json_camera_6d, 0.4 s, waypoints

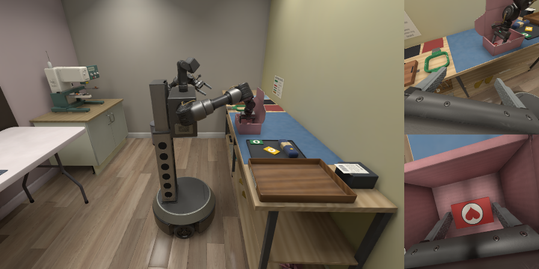R 367 -84 1572, 2 74 67, 100 0 -3, 93. L 53 -412 1777, 83 56 -5, -47 64 -61, 110. Base. Camera 615, -2 -91 -42
{"right": {"position": [0.367, -0.084, 1.572], "rotation": [0.020, -0.669, 0.743, 1.000, -0.004, -0.031], "gripper": 0.093}, "left": {"position": [0.053, -0.412, 1.777], "rotation": [0.309, -0.532, -0.789, -0.467, 0.638, -0.613], "gripper": 0.110}, "base": [0.000, 0.000, 0.000]}

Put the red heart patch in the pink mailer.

{"right": {"position": [0.367, -0.087, 1.572], "rotation": [0.020, -0.669, 0.743, 1.000, -0.003, -0.031], "gripper": 0.093}, "left": {"position": [0.053, -0.412, 1.777], "rotation": [0.309, -0.531, -0.789, -0.467, 0.638, -0.612], "gripper": 0.110}, "base": [0.000, 0.000, 0.000]}
